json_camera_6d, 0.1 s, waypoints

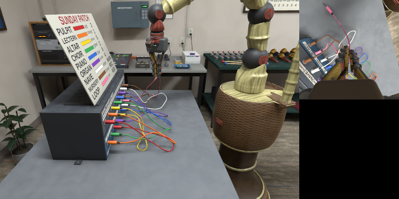R 39 -121 949, 3 90 44, 91 16 -39, 2. Base. Camera 494, -1 -91 -42
{"arm": {"position": [0.039, -0.121, 0.949], "rotation": [0.418, -0.412, 0.809, 0.908, 0.161, -0.387], "gripper": 0.002}, "base": [0.000, 0.000, 0.000]}

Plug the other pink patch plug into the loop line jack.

{"arm": {"position": [0.046, -0.102, 0.945], "rotation": [0.455, -0.399, 0.796, 0.890, 0.177, -0.420], "gripper": 0.000}, "base": [0.000, -0.001, 0.000]}
